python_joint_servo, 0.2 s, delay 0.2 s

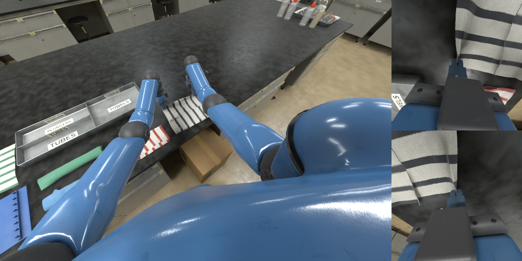R joints 2 57 38 -5 -94 -105, 731 -263 809, 2 -9 -100, 98 20 1, 3. L joints -22 58 37 3 -93 -58, 687 -38 808, 2 -7 -100, -98 -18 -1, 3. Torso joints 536. Base. Head -21 59. Camera 94 -25 1446, 48 -19 -86, -36 -93 0
right.servo_j([0.043, 1.003, 0.671, -0.086, -1.646, -1.824])
right.gripper.move(0.003)
left.servo_j([-0.377, 1.011, 0.654, 0.058, -1.618, -1.006])
left.gripper.move(0.003)
torso.move(0.536)
base.move(0.000, 0.000, 0.000)
head.move(-0.372, 1.030)

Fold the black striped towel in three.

right.servo_j([0.060, 0.850, 1.065, -0.056, -1.812, -1.828])
right.gripper.move(0.001)
left.servo_j([-0.410, 0.884, 0.998, 0.008, -1.769, -0.977])
left.gripper.move(0.000)
